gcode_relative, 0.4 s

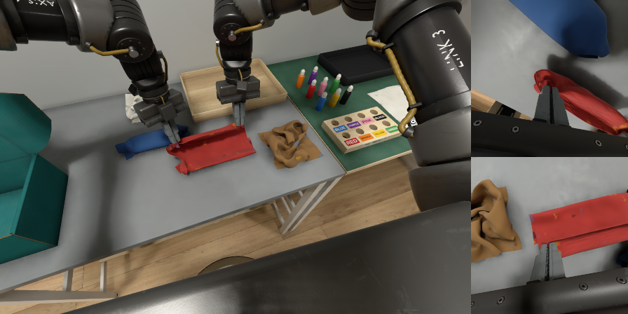R 533 -132 90, -26 2 -97, -10 99 5, 2. L 512 63 91, -25 -8 -96, 48 -88 -5, 2. Base. Head -14 55. Camera 120 -18 513, 56 -14 -82, -24 -97 0

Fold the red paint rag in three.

T1 G91 G1 X1.4 Y0.9 Z16.7 A-0.1 B-0.5 C-0.5 S4.2
T2 G91 G1 X1.0 Y-0.2 Z16.7 A0.3 B-0.6 C1.0 S4.3
